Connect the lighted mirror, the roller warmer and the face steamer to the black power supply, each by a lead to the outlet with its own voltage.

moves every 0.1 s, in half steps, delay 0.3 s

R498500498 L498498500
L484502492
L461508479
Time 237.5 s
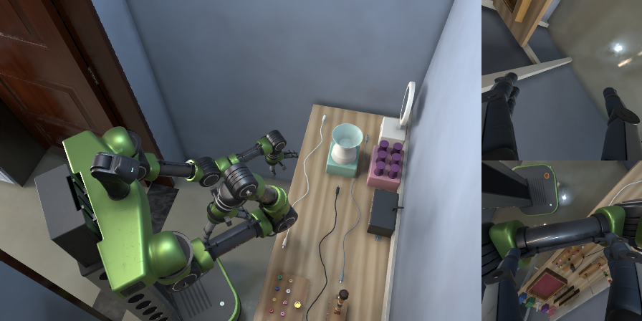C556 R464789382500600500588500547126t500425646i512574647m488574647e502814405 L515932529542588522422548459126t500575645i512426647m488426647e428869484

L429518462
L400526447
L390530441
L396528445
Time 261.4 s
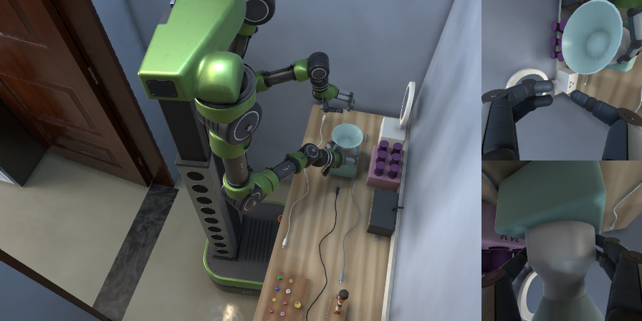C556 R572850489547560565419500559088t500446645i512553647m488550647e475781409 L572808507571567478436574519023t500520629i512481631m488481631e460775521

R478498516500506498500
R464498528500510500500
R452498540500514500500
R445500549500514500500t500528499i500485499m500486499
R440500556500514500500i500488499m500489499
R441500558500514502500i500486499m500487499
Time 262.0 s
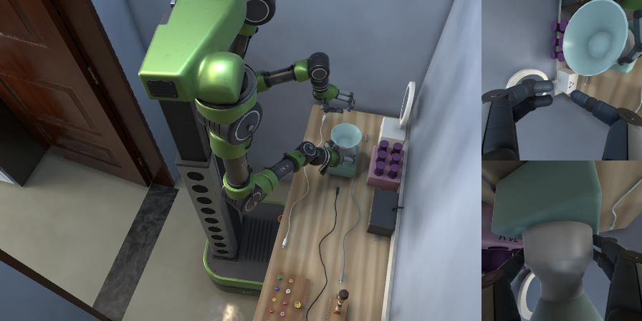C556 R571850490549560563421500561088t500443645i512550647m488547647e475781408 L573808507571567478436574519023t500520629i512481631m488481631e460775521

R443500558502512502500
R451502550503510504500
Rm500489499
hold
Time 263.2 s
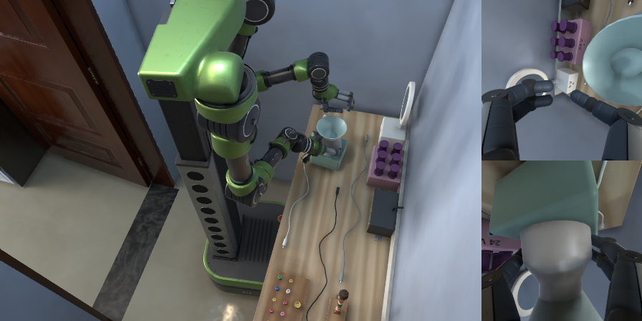C556 R558850501557560556430500571088t500441644i512548647m488545646e478781412 L572808507571567478436574519023t500520629i512481631m488481631e460775521

R496498501500500498500t500498500i500503500m500503500
Rt500498500i500505500m500505500
Rt500495501i500511500m500513500
Rt500487501i500517500m500521500
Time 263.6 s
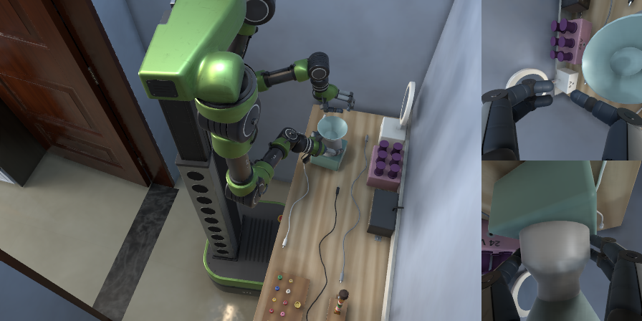C556 R558850501556561556430499571092t500437644i512549647m488545647e478781412 L573808507571567478436574519023t500520629i512481631m488481631e460775521

R495496497i500516500m500519500
R488486486t500496501
R475472472t500504501
R460454454
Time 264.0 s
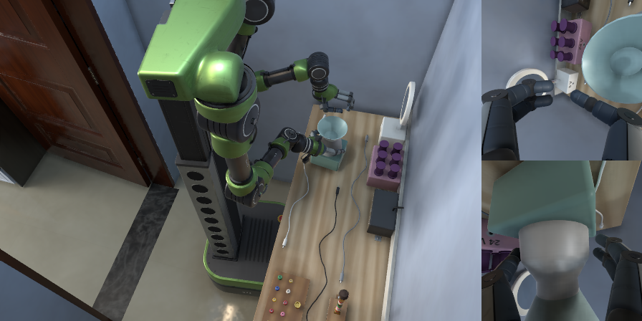C556 R558849501557560556430500571116t500428645i512562647m488561647e478781412 L572808507571567478436574519023t500520629i512481631m488481631e460775521

R445442436500502500500 L495498497
R438436415499510504500 L486490488
R439442396496522511500 L472480474502500498500
R448458379493540519500 L452472451
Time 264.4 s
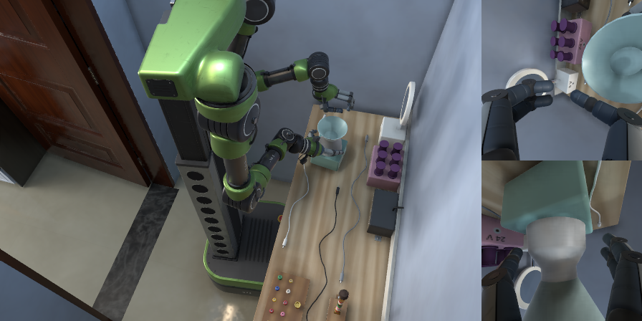C556 R555846498557560556430500571123t500429646i512569647m488569647e475781407 L572808507571567478436574519023t500520629i512481631m488481631e460775521

R458478365492558528500 L435472425504498501500
R467494355492570536500 L432496402508498509500
R470504353494576539500 L435528385509498519500
R474508350496578541500 L450568380511498529500
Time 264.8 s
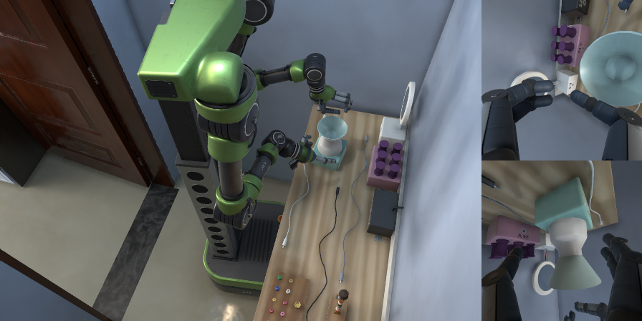C556 R546837481559565548439498579122t500430646i512569647m488569647e469779393 L568805503572567479436575520023t500520629i512481631m488481631e457774524

R476510348501578542500 L467598382510500535500
R477510346507580541500 L483620391510500539500
R477510346511580541500 L494632400511500541500
R477508346514580538500 L504640410511500541500
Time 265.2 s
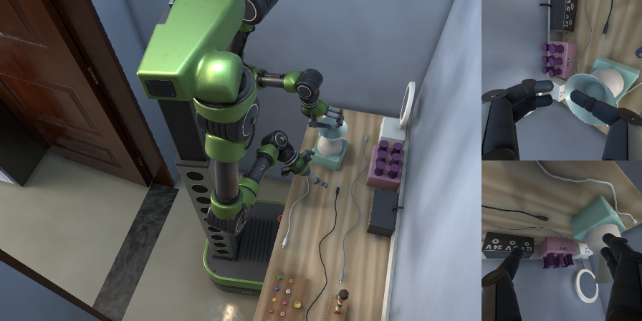C556 R541837458559577523474491596122t500430646i512569647m488569647e465778388 L559809486565574483430567522023t500520629i512481631m488481631e463774538

R476508348516578538500 L509644419509500541500
R476508352520576533500 L515644429509500541500
R478508362521572531500 L518640438508500539500
R481506382520562523500 L518624448506500536500
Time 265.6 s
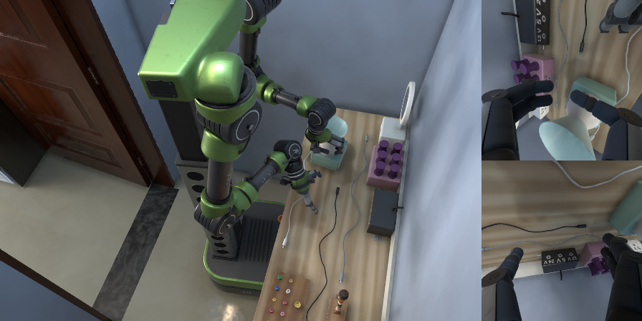C556 R539839437548587507512485598122t500430646i512569647m488569647e456776388 L558827473551585487419553525023t500520629i512481631m488481631e479779532

R485504407517550518500 L516602461504502528500
R490502435512534510500 L512574474503502520500
R493500459507522507500 L507548483502500514500
R494500477 L502526489
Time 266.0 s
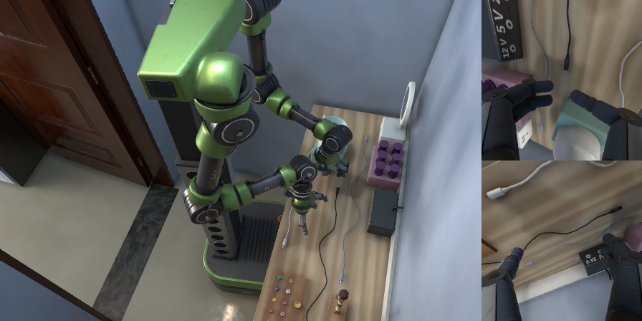C556 R535841413533594501553480582122t500430646i512569647m488569647e446775397 L560851462531595492409532527023t500520629i512481631m488481631e494781519

R496500488500506502500
hold
hold
hold
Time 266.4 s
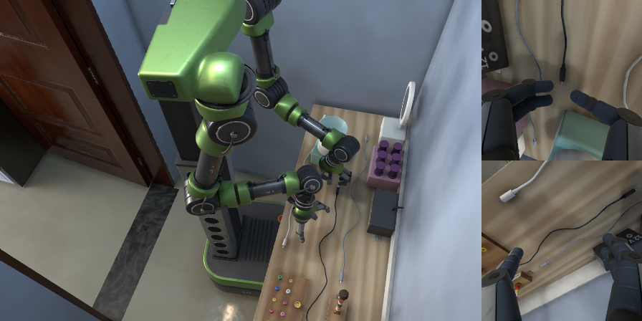C556 R534841407529596502564479574122t500430646i512569647m488569647e444775404 L561859459524597493407525527023t500520629i512481631m488481631e501781513

L503514493501502504500
R498498502 L508530487504502510500
L512554476505502515500
L516568471505500517500
L513570478504500514500
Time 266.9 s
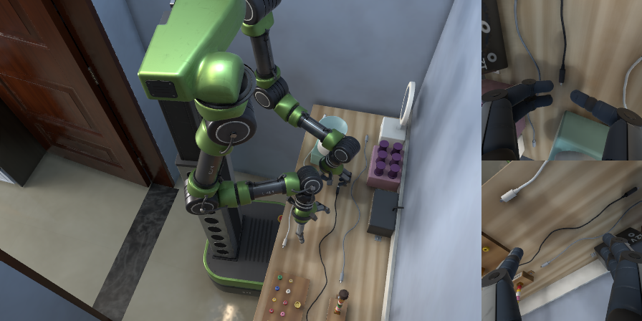C556 R534841406529596502564479574122t500430646i512569647m488569647e444775405 L561860458523597493407524527023t500520629i512481631m488481631e502781512

L506562487
L501552496
L496540501
L496526503
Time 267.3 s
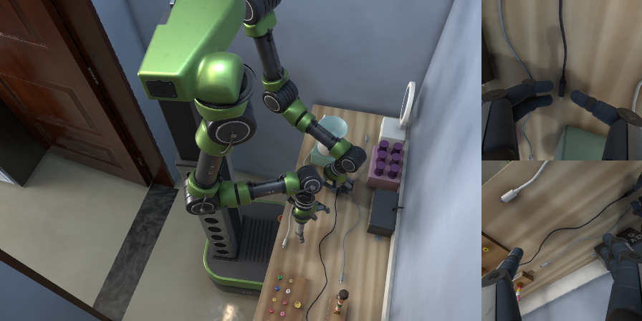C556 R534841406529596501564479574122t500430646i512569647m488569647e444775405 L563868455516599495406517528023t500520629i512481631m488481631e511778504

L498520502
Lt500504504
Lt500506506
Lt500507507
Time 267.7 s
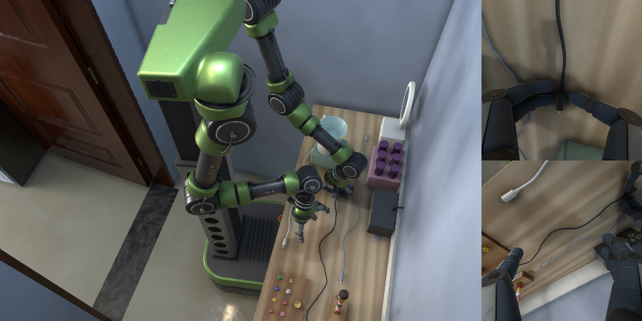C556 R533841406529596501564479574122t500430646i512569647m488569647e444775405 L563875454513599496405514529020t500518626i512481631m488481631e515777501

Lt500508508
Rt500503500i500496500m500496500 Lt500503507i500505500m500505500
Rt500511500i500488500m500488500 Lt500500505
Rt500511500 Lt500500504i500505500m500506500
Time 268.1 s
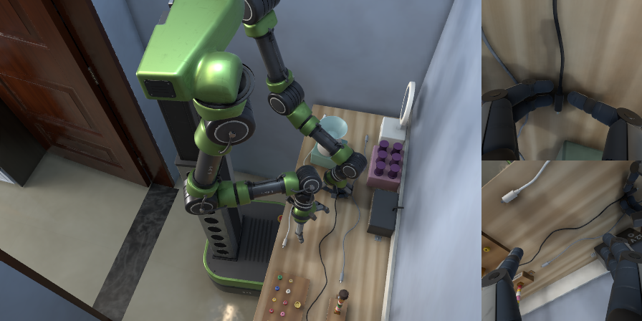C556 R533841406529596501564479574122t500430646i512569647m488569647e444775405 L563875454513599496405513529019t500516625i512481631m488481631e515777501

Rt500511500i500489500m500489500 Lt500499504i500506500m500506500
Rt500510500i500489500m500489500 Lt500500504i500505500m500505500
Rt500511500i500489500m500489500 Lt500500504i500505500m500505500
Rt500510499i500489499m500489498 Lt500505504i500505500m500499500
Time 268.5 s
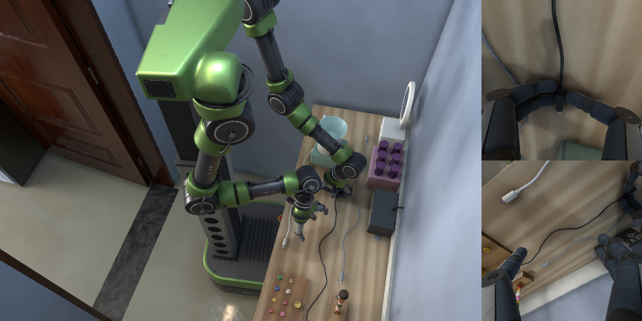C556 R533841406529596501564479574104t500438646i512560647m488559647e444775405 L563875454513599496405513529012t500514626i512485631m488485631e515777501

Rt500510496i500489494m500489493 Lt500500501i500503498m500503498
Rt500511491i500488489m500488488 Lt500491496i500510494m500510494
Rt500514485i500487485m500487486 Lt500484489i500516490m500517490
Rt500512487i500489489m500489490 Lt500483488i500517489m500518489
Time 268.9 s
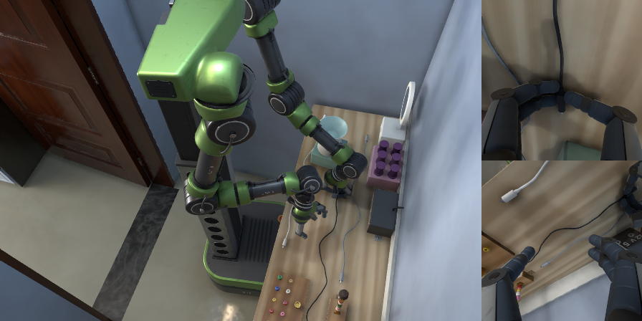C556 R533841406529596501564479574080t500450646i512548647m488547647e444775405 L564875454513599496405514529007t500512626i512489631m488488631e516777501

Rt500511492i500490494m500489495 Lt500484489i500516490m500518490
Rt500510497i500490498m500490498 Lt500485490i500516491m500517491
Rt500509499i500494499m500494499 Lt500485491
Ri500494499m500494499
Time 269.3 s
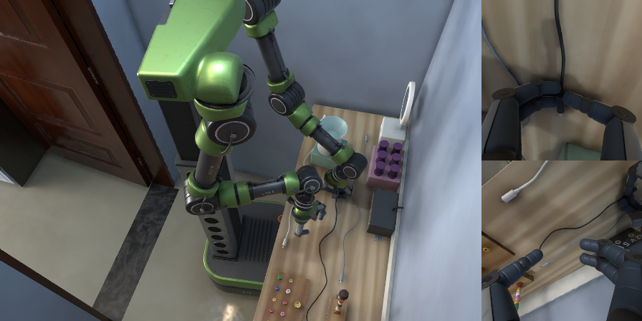C556 R534841406529596501564479574048t500466633i512531633m488531633e444775405 L564876454514599496405514529003t500510623i512491628m488489628e516777500

Rt500501499i500499499m500499499
Rt500506497i500494498m500495498
Rt500503500i500497500m500498500
Rt500506498i500496499m500496499
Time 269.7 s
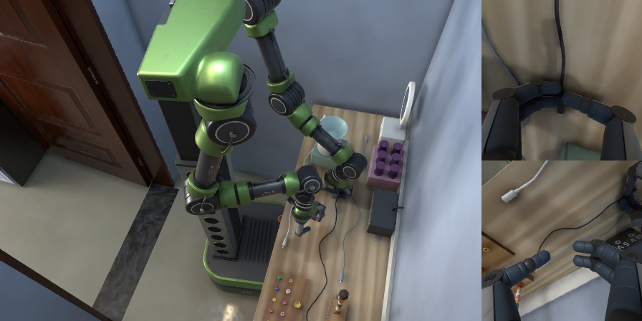C556 R533841406529596501564479574031t500475630i512523631m488523631e444775405 L564876454514599496405515529003t500509623i512491628m488489628e516777500

Rt500500501i500500501m500500501
Rt500499501
hold
hold
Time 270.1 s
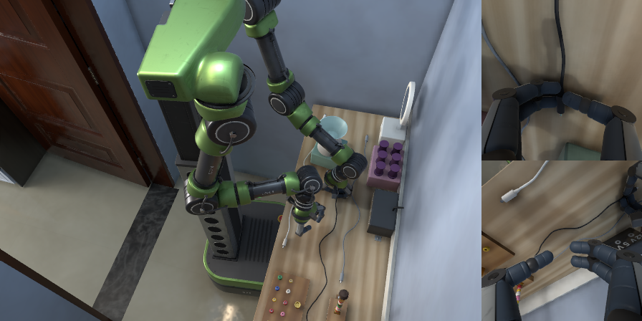C556 R533841406529596501564479574021t500481628i512519630m488519630e444775405 L564876454514599496405515529003t500510623i512491628m488489628e516777500

hold
R500500500500502500500
R501504496502506500500
R502506489502512500500
R503510483504518499500
R505512479504522501500
R506516475504526501500
R508518472506530501500 L496506503
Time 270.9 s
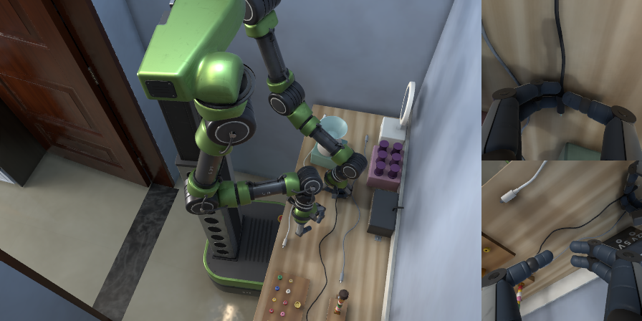C556 R534841406529596501566479572023t500480629i512519630m488519630e444775405 L564876454514599496405515529003t500510623i512491628m488489628e516777500

R507520468506534501500 L496490503499500496500
R509520466506536501500 L496470503497500492500
R509520466506538501500 L501442504495500485500
R506520465506538501500 L505412505493500479500i500517489m500519488
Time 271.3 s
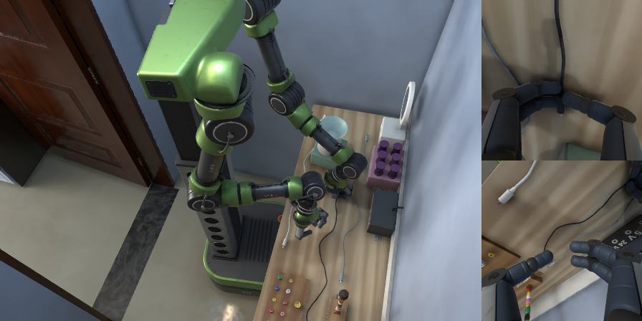C556 R535844402529596500575477563023t500480629i512519630m488519630e446776408 L564876454514599496405515529003t500509623i512491628m488489628e516777500

R504520465506538501500 L511388506492500473500
R506522465506538499500 L518372509491500471500
R506522465508538501500 L524364510491498469500
R508522464508538501500 L529360514491498469500
